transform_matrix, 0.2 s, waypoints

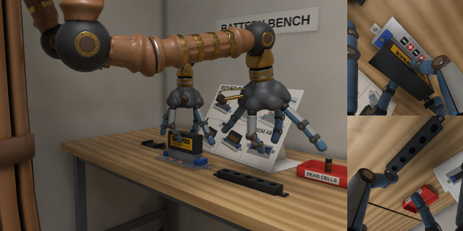R 495 -421 917, 26 -3 -97, 96 -14 26, 45, tips 0 -32 179, 144 0 159, 0 33 178, -145 0 158. L 574 -78 872, -1 -1 -100, -99 13 1, 33, tips 0 26 178, 126 0 173, 0 -27 178, -116 0 176. Base. Camera -340 -762 1119, 77 62 -15, 63 -78 0
right matrix: 0.142 0.956 0.255 0.495 0.990 -0.138 -0.032 -0.421 0.005 0.257 -0.966 0.917; gripper: 0.045; thumb: 0.000 -0.032 0.179; index: 0.144 0.000 0.159; middle: 0.000 0.033 0.178; ring: -0.145 0.000 0.158
left matrix: -0.131 -0.991 -0.008 0.574 -0.991 0.131 -0.008 -0.078 0.009 0.007 -1.000 0.872; gripper: 0.033; thumb: 0.000 0.026 0.178; index: 0.126 0.000 0.173; middle: 0.000 -0.027 0.178; ring: -0.116 0.000 0.176
base: 0.000 0.000 0.000

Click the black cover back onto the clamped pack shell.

right gripper: 0.046; index: 0.147 0.000 0.157; middle: -0.001 0.034 0.178
left matrix: -0.130 -0.991 -0.005 0.573 -0.991 0.130 -0.009 -0.078 0.009 0.004 -1.000 0.871; gripper: 0.018; thumb: 0.000 0.003 0.165; index: 0.130 0.000 0.170; middle: 0.000 0.006 0.158
